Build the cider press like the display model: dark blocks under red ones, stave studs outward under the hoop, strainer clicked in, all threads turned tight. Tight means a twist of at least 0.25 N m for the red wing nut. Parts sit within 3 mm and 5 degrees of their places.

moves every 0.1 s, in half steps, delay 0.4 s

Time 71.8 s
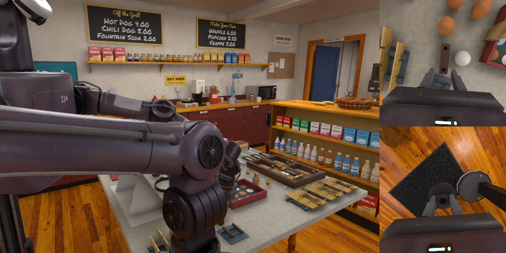C513 R503597318500600500400500504033e448508280 L531642468488598514574499567042e478539464

L510526508
L509546511
L508552509
L511544507
L512530504
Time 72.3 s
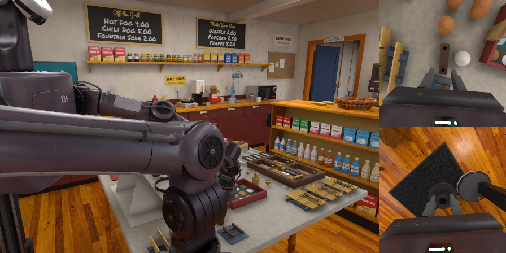C513 R503597318500600500400500504033e448508280 L532643468488598514574499567042e478539463

hold
hold
L515512505500500500460
L514512503500500500460
L512512504499500503460
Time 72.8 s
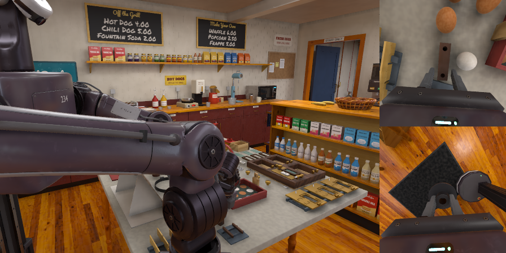C513 R503597318500600500400500504033e448508280 L531651469488598514574499567042e476549456

hold
hold
L514510503500498500500
hold
L514510503500500500463
hold
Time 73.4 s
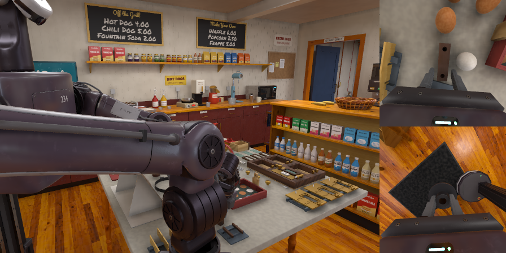C513 R503597318500600500400500504033e448508280 L531651469488598514575500567042e475549456

hold
hold
hold
hold
hold
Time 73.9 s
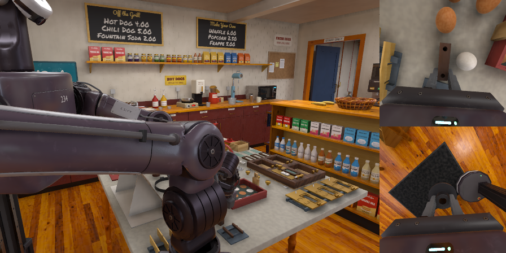C513 R503597318500600500400500504033e448508280 L531651469488598514574499567023e476548457

L510486505
L510454505499498503500
L511418503
L506398501500500504500
L506382501
L504378502
L506374501e484404557
L506378501e480392536
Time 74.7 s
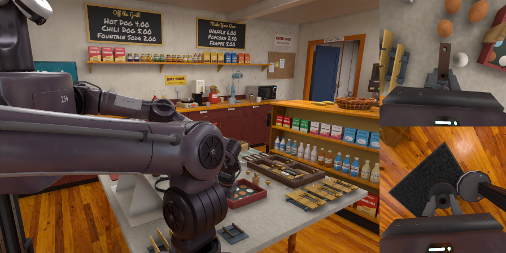C513 R503598318500600500400500504033e448508280 L532637469488598514574500567023e478538465

L504386502e479398523
L502398503e476408515
L505424504e477428512
L507452503e480450513
L507478503e483466515
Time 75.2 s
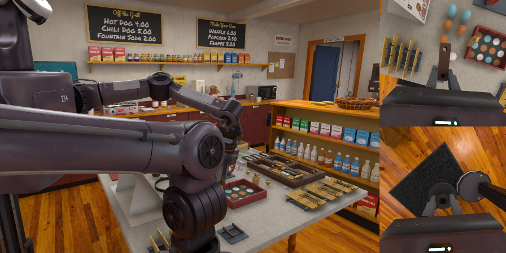C513 R502598318500600500400500504033e448508280 L531602469487598514574500567023e477514475

hold
hold
hold
hold
hold
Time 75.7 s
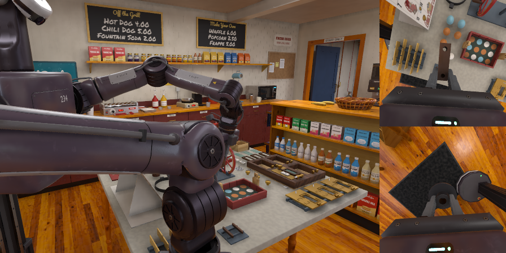C513 R503597318500600500400500504033e448508280 L531586469487598514574501567023e474500473

L508504502
hold
L507504503
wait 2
B499501500
B497504500
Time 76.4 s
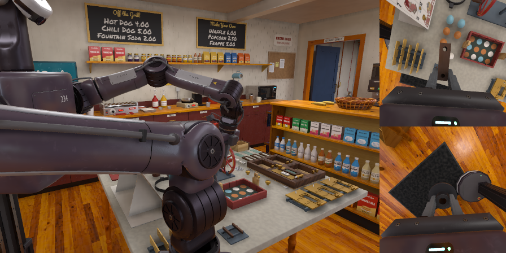C513 R502597318500600500400500504033e448508280 L532586469487598514574500567023e474500473

B493509499
B489514498
B485519497
B481524497
B478528497
L504502502 B475532496
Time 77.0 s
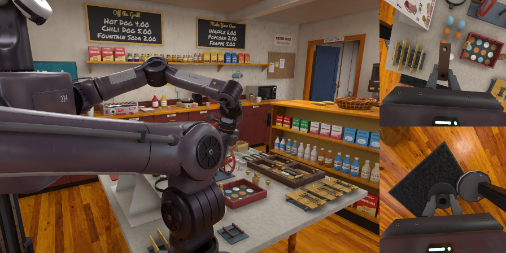C513 R501598319500600500400500504033e446508282 L531586470486598514574500567023e473500475

B472535495
L492492484 B469539495
B466542495
B464545494
B462548494
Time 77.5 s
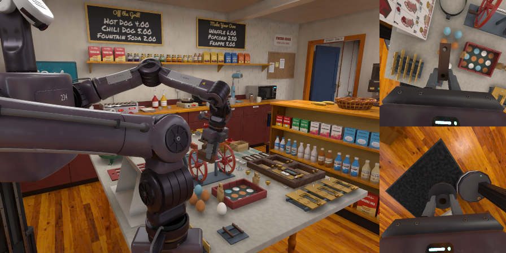C513 R491598334500600499400500505033e433508294 L522587485486598514575501566023e462499489

B460551494
B459553494
B458554494
B456555493
B455556493
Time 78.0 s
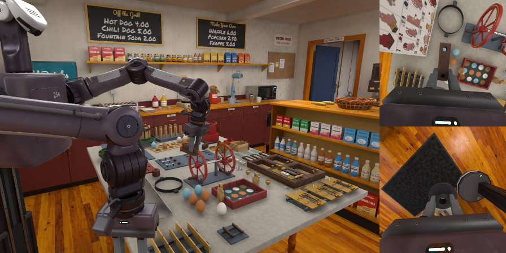C513 R469597354500600500400500508033e410508316 L503586504487598515576500564023e445498512

B456556492
B456556493
B455556494
B456555494
B457554493
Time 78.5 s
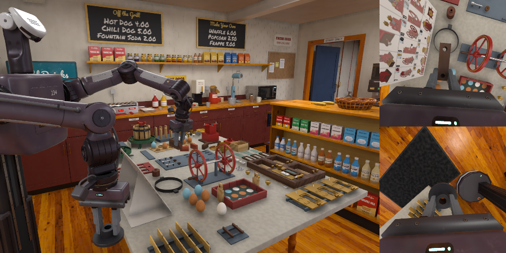C513 R446599382499600500401499511033e385508346 L485587530487598515578501562023e424498542

B459552493
B461550493
B463548494
B464545495
B467542495
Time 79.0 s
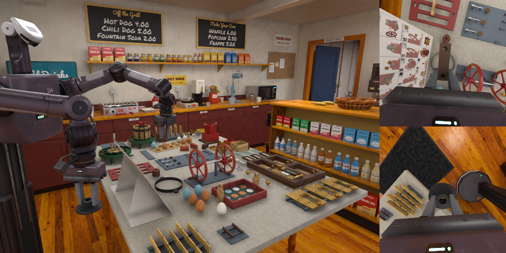C513 R421597414500600500401500513033e359508378 L463586561488598515580501561023e404497574

B469538495
B472535495
B476531496
B479527497
B482522498
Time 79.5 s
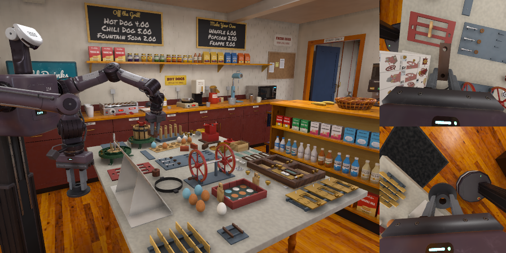C513 R401598439500600500401500515033e339508405 L447587585488598515581501559023e388497600

B486517498
B490513498
B493509499
hold
B498502499
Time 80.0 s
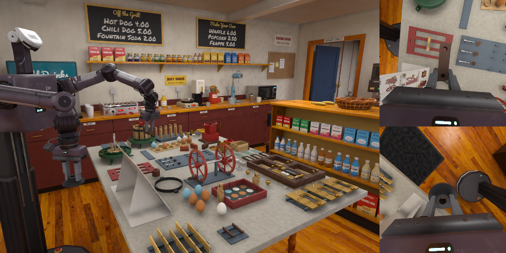C513 R389598455500600500401500517033e326508422 L437587601488598515582501557023e378497616

B496505499
B491511499
B487516498
B484520497
B480524497
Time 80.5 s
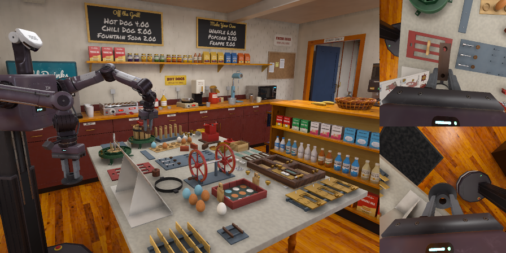C513 R386598459500600500401500517033e323508426 L434587605488598516582501557023e375497620

B477529497
B474533497
B471536496
B468539495
B465543495
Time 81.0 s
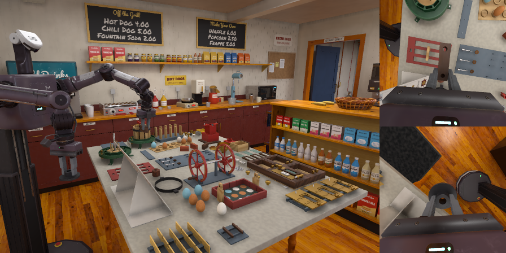C513 R379598468500600500402500518033e315508436 L428586614488598516582501557023e369497631

B463546495
B461548494
B459551494
B458553494
B457554494
